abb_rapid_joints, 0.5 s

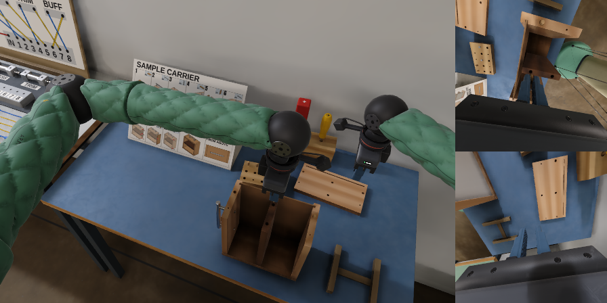R joints 87 49 -91 102 86 -87 144, 793 -249 231, 0 -1 -100, 100 -1 0, 18. L joints 81 24 -83 116 84 -96 2, 616 -70 272, 0 0 -100, -100 -3 0, 6. Torso joints 755. Base. Camera 180 -125 931, 60 24 -76, 38 -93 0
T_ROB_R: MoveAbsJ [86.5,48.7,-91.5,102.2,86.0,-86.6,144.1], vmax, fine, tool0;
T_ROB_R: g_MoveTo 18.2;
T_ROB_L: MoveAbsJ [81.4,24.2,-82.8,115.8,83.9,-96.4,2.4], vmax, fine, tool0;
T_ROB_L: g_MoveTo 6.2;
Set_torso [754.6];
Set_base [0.0,0.0,0.0];

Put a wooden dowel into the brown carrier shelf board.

T_ROB_L: MoveAbsJ [80.2,24.3,-83.7,115.7,82.4,-95.6,2.1], vmax, fine, tool0;
T_ROB_L: g_MoveTo 0.1;
